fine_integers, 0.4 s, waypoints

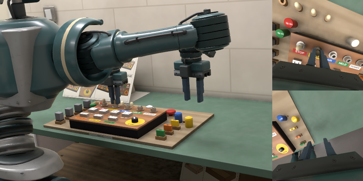R 383 -350 162, 0 -1 -100, -17 -99 1, 40. L 497 61 80, 1 0 -100, 9 -100 0, 13. Base. Camera -731 -902 530, 79 55 -26, 55 -83 -9
38267,-35021,16248,31213,-2641,-43,3979,49716,6072,7998,-31381,-1377,-79,1328,0,0,0

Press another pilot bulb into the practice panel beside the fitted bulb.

38443,-35016,16172,31209,-2640,-88,3979,49727,6081,7900,-31342,-1402,-28,971,-14,-22,-1
